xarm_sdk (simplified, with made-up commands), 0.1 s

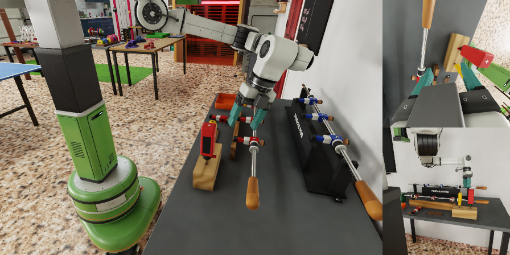R 700 -180 1045, -26 -6 -96, -87 -42 26, 70. Base. Camera 693 -782 1366, -23 83 -50, 96 26 0
arm.set_servo_cartesian([700.4, -179.6, 1045.5, 165.1, 3.5, -65.1])
arm.set_gripper_position(633)
base.move(0.0, 0.0, 0.0)

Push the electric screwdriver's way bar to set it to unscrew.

arm.set_servo_cartesian([698.7, -194.0, 1008.9, 163.3, 2.7, -73.9])
base.move(0.1, 0.2, 0.0)
